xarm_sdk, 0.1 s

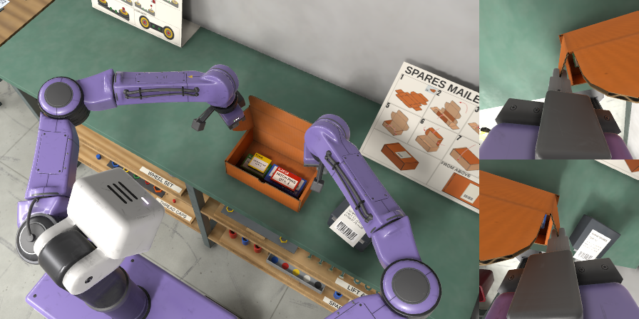R 576 -132 169, 21 0 -98, 43 -90 9, 2. L 576 139 168, 21 0 -98, -44 -89 -9, 2. Base. Camera 37 -247 1131, 41 28 -87, 52 -85 -3
right.set_servo_cartesian([575.6, -132.0, 168.6, 174.7, -10.7, 26.5])
right.set_gripper_position(16)
left.set_servo_cartesian([576.3, 138.8, 167.9, -174.7, -10.8, -27.0])
left.set_gripper_position(16)
base.move(0.0, 0.0, 0.0)

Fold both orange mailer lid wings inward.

right.set_servo_cartesian([558.0, -108.8, 156.0, 179.2, -18.5, 3.2])
right.set_gripper_position(0)
left.set_servo_cartesian([558.4, 116.3, 155.4, -179.2, -18.4, -3.3])
left.set_gripper_position(3)
base.move(-0.1, 0.0, 0.0)
